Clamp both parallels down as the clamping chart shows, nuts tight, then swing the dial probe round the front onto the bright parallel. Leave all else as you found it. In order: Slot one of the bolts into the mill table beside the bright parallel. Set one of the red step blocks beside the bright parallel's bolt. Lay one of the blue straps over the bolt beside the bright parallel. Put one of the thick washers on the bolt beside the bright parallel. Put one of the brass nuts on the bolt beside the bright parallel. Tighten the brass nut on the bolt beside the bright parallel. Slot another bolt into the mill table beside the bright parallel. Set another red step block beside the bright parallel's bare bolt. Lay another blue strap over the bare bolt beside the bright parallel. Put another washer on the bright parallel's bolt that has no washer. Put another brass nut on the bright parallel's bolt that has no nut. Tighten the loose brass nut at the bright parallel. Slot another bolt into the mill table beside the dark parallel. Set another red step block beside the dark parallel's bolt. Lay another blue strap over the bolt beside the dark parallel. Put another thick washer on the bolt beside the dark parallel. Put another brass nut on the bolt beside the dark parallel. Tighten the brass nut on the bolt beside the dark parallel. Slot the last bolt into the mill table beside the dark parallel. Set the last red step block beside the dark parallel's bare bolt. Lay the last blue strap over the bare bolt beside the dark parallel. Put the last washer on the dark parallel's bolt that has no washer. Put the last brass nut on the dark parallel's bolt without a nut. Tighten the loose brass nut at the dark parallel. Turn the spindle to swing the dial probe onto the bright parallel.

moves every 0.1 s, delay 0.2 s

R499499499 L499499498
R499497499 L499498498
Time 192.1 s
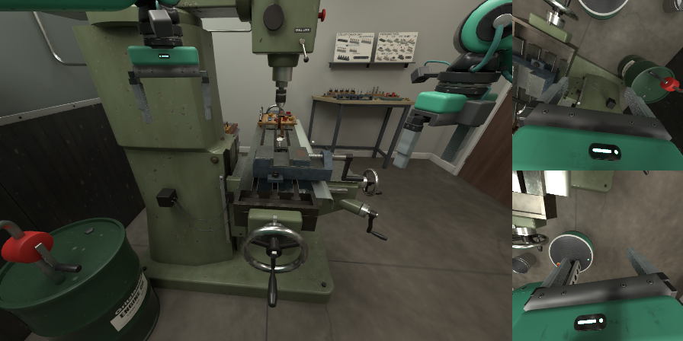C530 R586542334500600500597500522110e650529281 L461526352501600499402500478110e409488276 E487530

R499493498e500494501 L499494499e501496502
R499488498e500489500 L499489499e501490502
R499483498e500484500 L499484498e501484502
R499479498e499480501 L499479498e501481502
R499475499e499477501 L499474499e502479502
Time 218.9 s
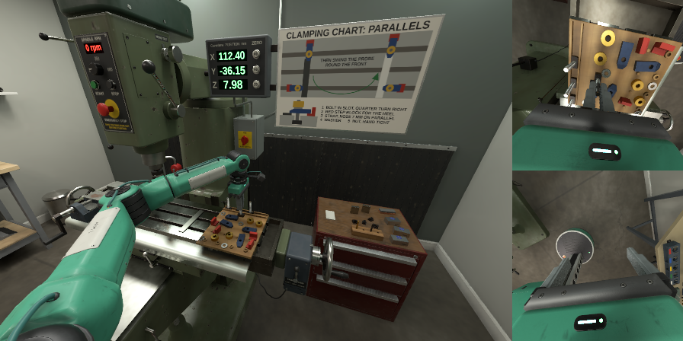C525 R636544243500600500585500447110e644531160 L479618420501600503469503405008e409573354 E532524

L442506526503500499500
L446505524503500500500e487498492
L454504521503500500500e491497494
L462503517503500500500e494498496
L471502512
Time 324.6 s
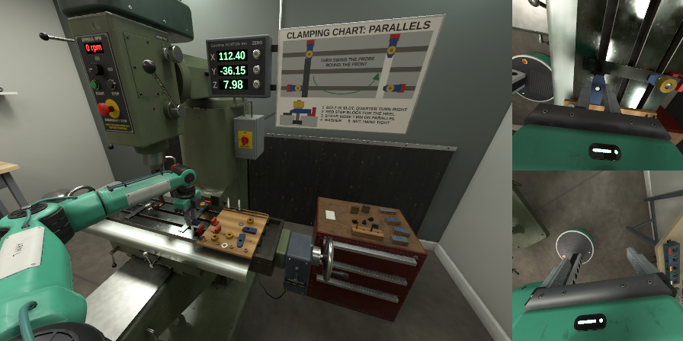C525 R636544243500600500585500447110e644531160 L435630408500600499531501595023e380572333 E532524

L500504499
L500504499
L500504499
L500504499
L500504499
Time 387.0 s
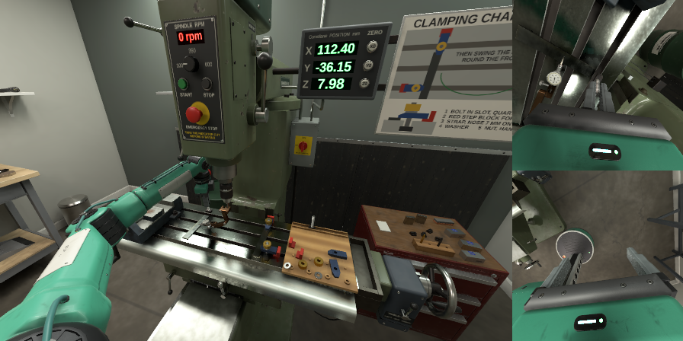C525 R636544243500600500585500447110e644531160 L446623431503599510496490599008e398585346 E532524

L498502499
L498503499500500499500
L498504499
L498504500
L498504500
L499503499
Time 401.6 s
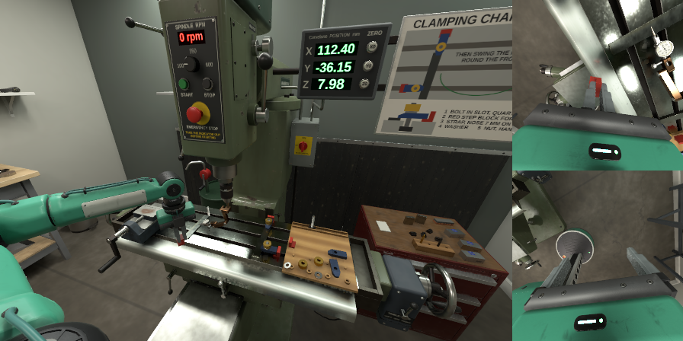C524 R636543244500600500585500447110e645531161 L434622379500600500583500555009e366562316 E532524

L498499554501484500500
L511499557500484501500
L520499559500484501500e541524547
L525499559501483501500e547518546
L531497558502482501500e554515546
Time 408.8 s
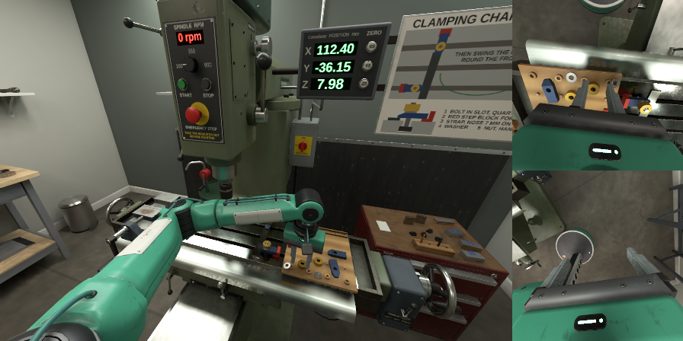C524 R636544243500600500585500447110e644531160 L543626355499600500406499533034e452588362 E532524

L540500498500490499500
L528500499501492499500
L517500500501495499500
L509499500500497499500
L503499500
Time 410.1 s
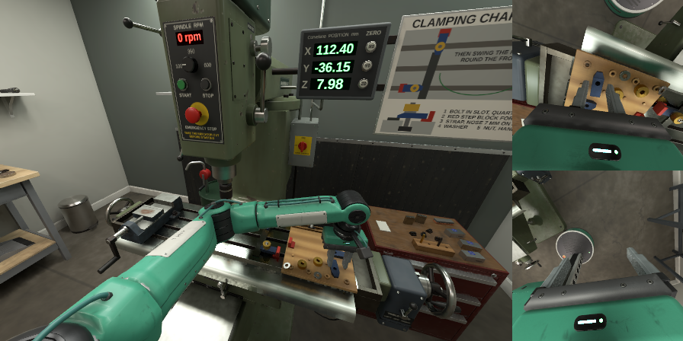C524 R636544243500600500585500447110e644531160 L565627354500600500401500515034e473588359 E532524

hold
hold
L499507501500501499500
L500515502
L499517502
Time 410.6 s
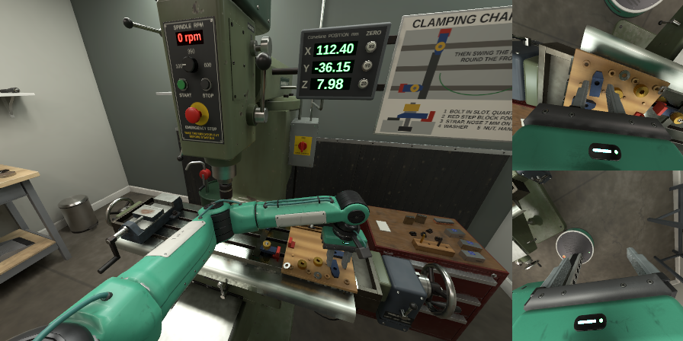C524 R636544243500600500585500447110e644531160 L564627355500600500401500515034e473588359 E532524

L499513500
L499508499
hold
L499500500
L498500500500500500466
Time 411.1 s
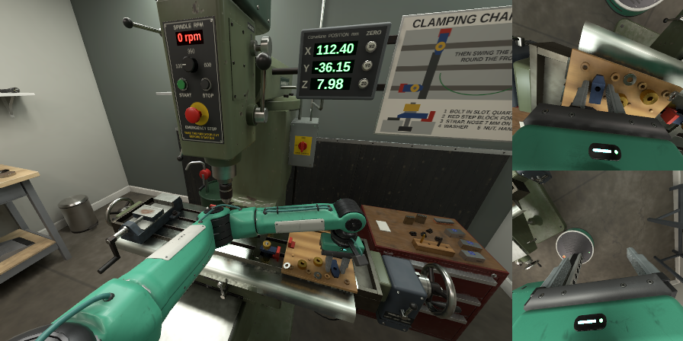C525 R636544243500600500585500447110e644531160 L565635355500600500401500516034e472592358 E532524

hold
hold
hold
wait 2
L499487499
L497477500
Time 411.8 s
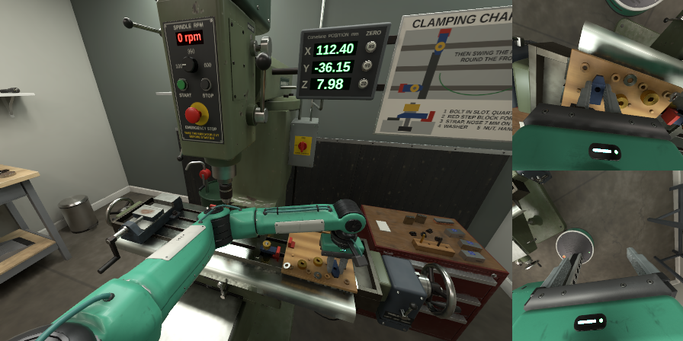C524 R636544243500600500585500447110e644531160 L565635355500600500401500516023e472592358 E532524

L488477500
L475484500499501500500e480492506
L460491501
L448496502500501500500
L439499503500501500500
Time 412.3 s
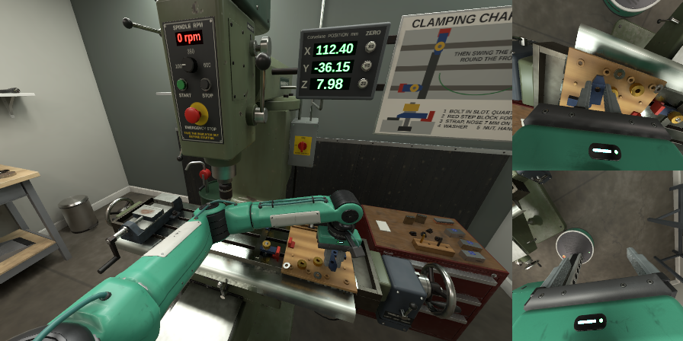C524 R636544243500600500585500447110e643531160 L557626355500600500401500517023e463588361 E532524

L434499503
L432499502499502501500
L432499502e434493491
L432499504500501501500e432491486
L432499505500501500500e434488481
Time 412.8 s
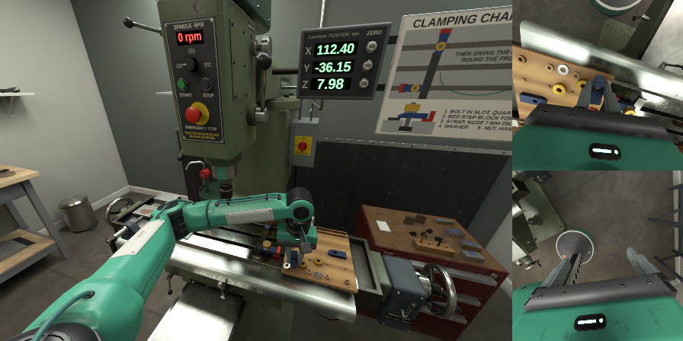C525 R636544243500600500585500447110e644531160 L528626356501600500402501519023e437588360 E532524

L432499507500502500500
L432499509
L433499511500502501500
L435499513
L436499516500501500500
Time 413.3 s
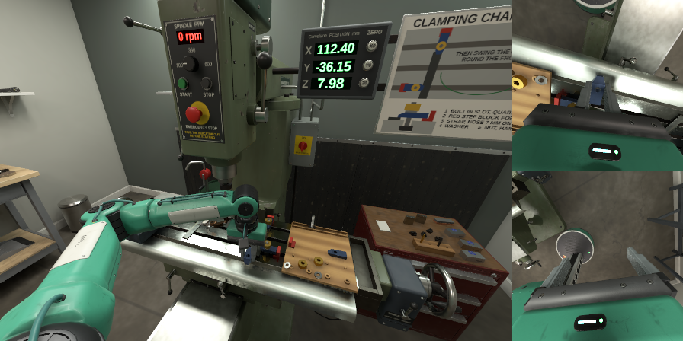C525 R636543243500600500585500447110e644531160 L488625361501600500402501522023e394579344 E532524

L436498518500501500500
L435498520500502501500
L436499520
L438499522500501501500
L441498525500501500500
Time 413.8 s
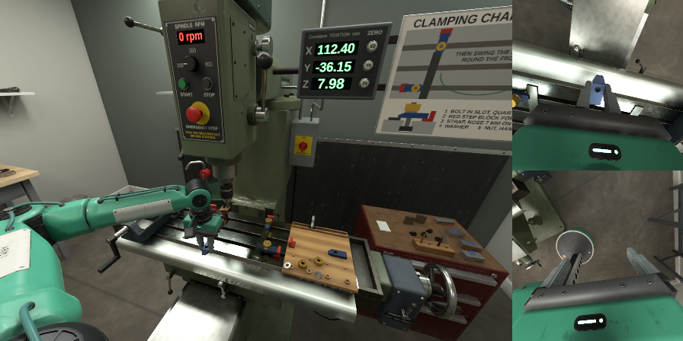C524 R636543243500600500585500447110e644531161 L454625370500600500403501525023e371566323 E532524

L451498533500502500500
L464499542
L484499551501501501500
L500499557501501501500
L513499560e534524543
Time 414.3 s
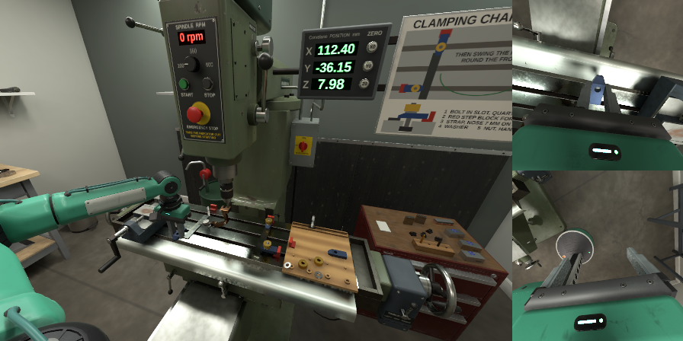C524 R636543244500600500585500447110e645531161 L429625387501600499404501527023e367563318 E532524

L520499559501502500500
L523497558
L523498554501501501500
L522498546501501501500
L520498538
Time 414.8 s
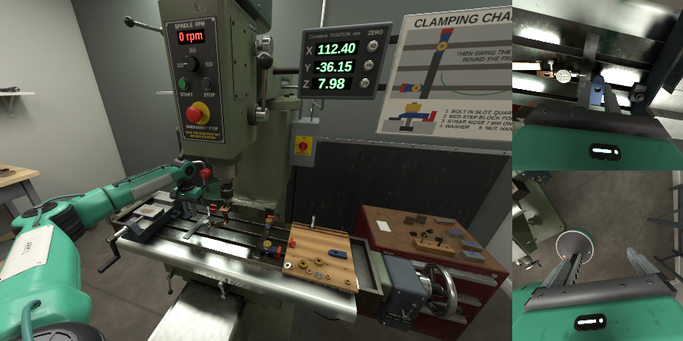C525 R636544243500600500585500447110e644531160 L434625418501600499404501530023e386574338 E532524

L516497528501501500500
L512497519
L507498509
L503498502
hold
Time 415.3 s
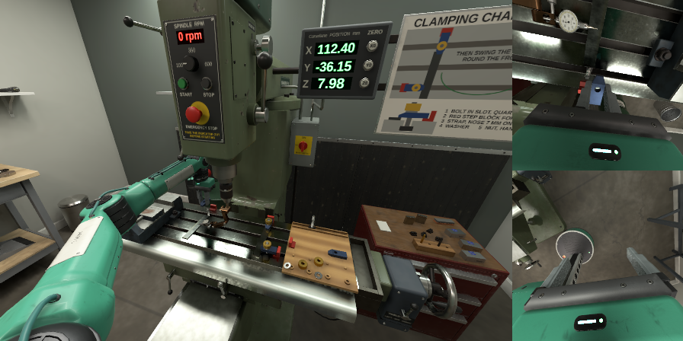C525 R636544243500600500585500447110e644531160 L441625437501600499405501531023e405578352 E532524

hold
hold
hold
L502498499
L502498498
L501498498
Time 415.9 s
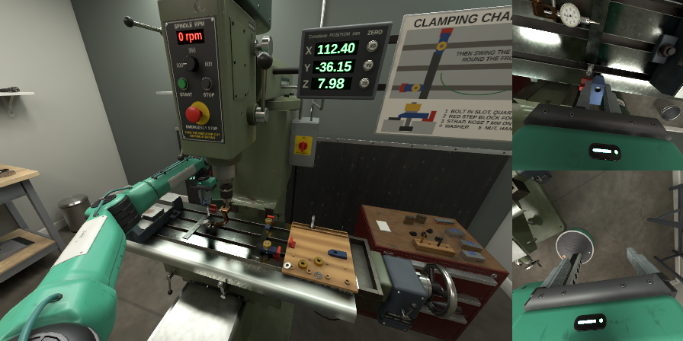C525 R636544243500600500585500447110e644531160 L442625438500600499405501531023e407578352 E532524

hold
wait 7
L501499496
L502499494
L502498494
L502498494
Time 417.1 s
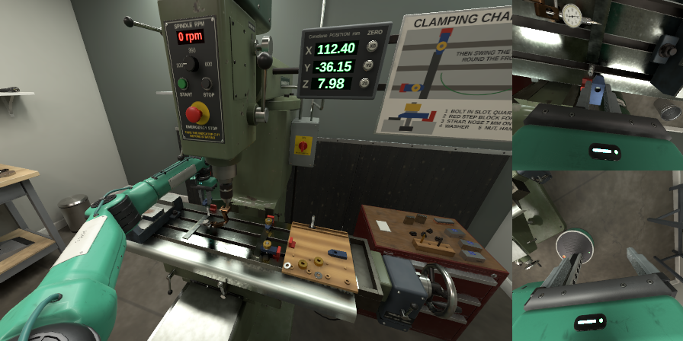C525 R636544243500600500585500447110e644531160 L443625437500600499405501531023e406578352 E532524

L502499493
L502499493501500501500
L502499494
L502499494
L502499494
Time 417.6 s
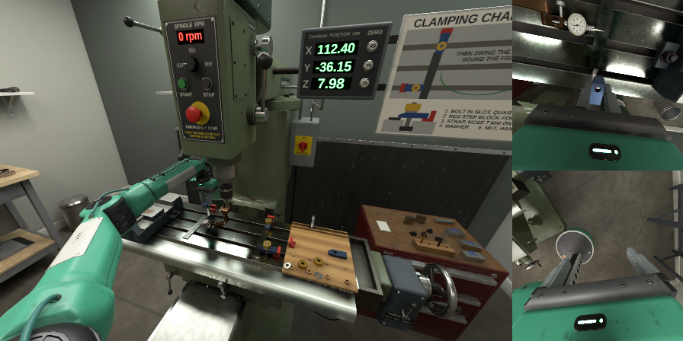C525 R636543243500600500585500447110e644531160 L444625434499600500405499531023e404578351 E532524

L502499494
L502499494
L502499495
L501500497
L500501499
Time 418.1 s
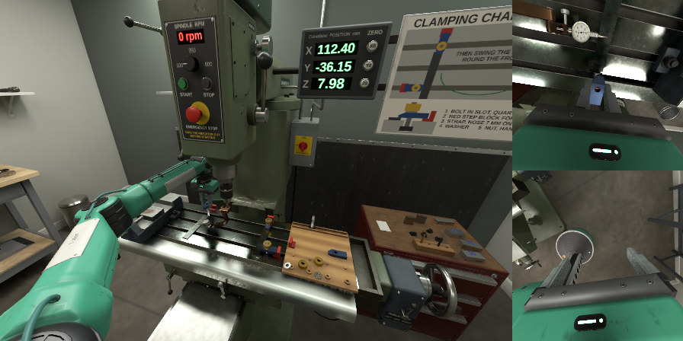C525 R636543243500600500585500447110e644531160 L445626432499600500405499531023e402578350 E532524

L500501500
L500500500
L500500500e502497501
L500500499
L500501499
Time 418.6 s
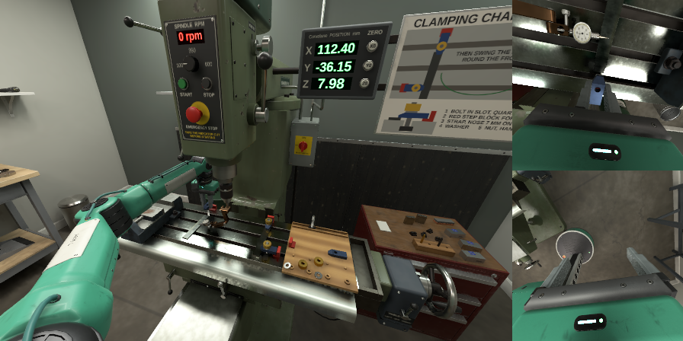C525 R636543243500600500585500447110e644531160 L446627432499600500405499531023e402579350 E532524

L500502499
L500503498
L500503498
L499503498
L499504499
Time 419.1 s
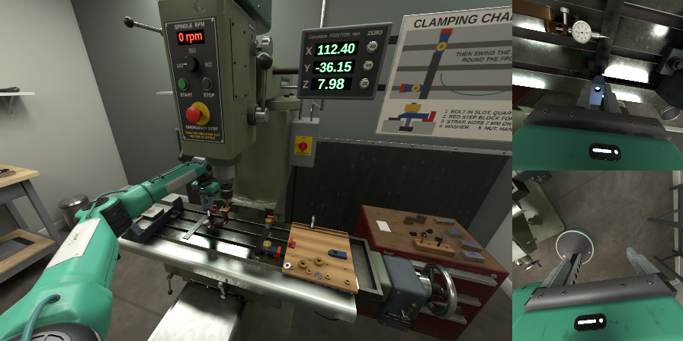C525 R636544243500600500585500447110e644531160 L446629432499600500405499531023e402578350 E532524

L500505499
L500505499
L500504499
L500503499
L500504499
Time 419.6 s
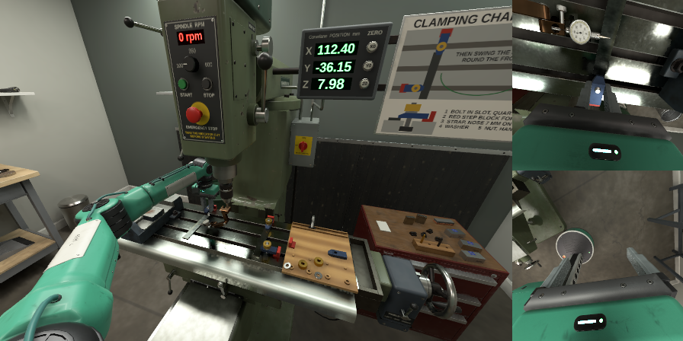C525 R636544243500600500585500447110e644531160 L446632432499600500405499531023e402580350 E532524

L500504499
L500504499
L500504498
L500504498
L499503499
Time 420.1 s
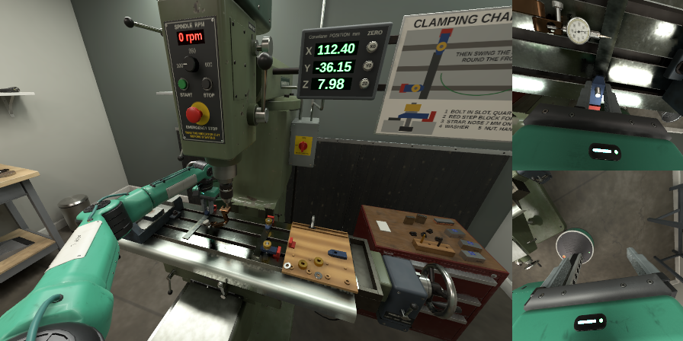C525 R636544243500600500585500447110e644531160 L446634432499600500405499531023e402581350 E532524

L500498499
hold
hold
hold
hold
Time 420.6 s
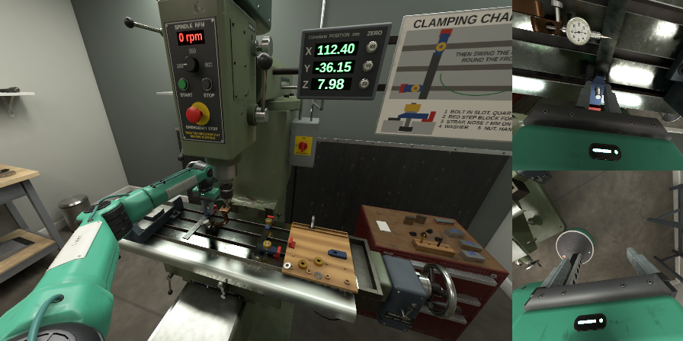C525 R636544243500600500585500447110e644531160 L446635432499600500405499531023e402581350 E532524

hold
hold
L499499499500500500510
hold
hold
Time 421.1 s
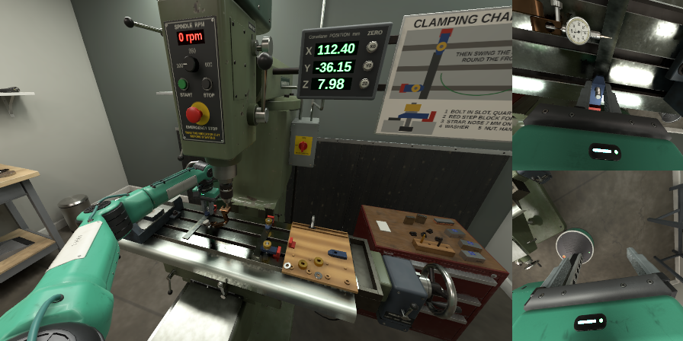C525 R636544243500600500585500447110e644531160 L446635432499600500405499531023e402581350 E532524

hold
L500499499
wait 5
L499499499
hold
hold
L500487498
L500476498
L498472496
L495474492500501500500
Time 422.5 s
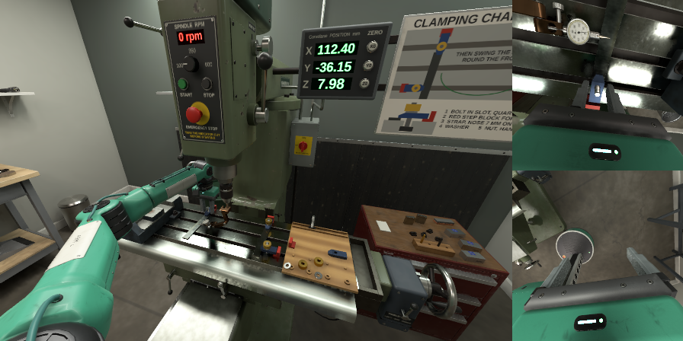C525 R636544243500600500585500447110e644531160 L446631432499600500405499531033e402580350 E532524

L486484484500504500500
L478494475500507500500
L472499462500511500500
L471499451500514499500
L474499444500515499500
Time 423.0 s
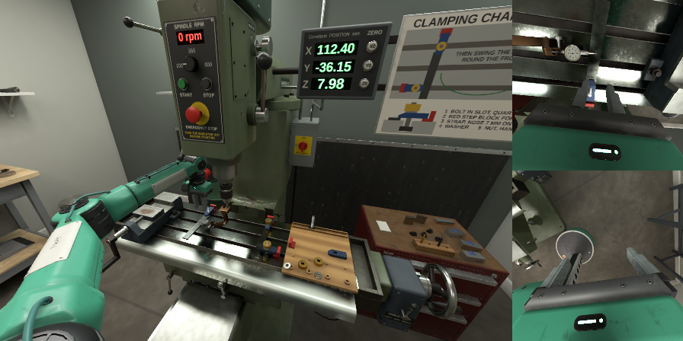C525 R636544243500600500585500447110e644531160 L439624423499600501408499538033e394577345 E532524

L479499440499515500500
L486499438499515500500
L495499439499515500500
L510500445499514500500
L526501453499513500500
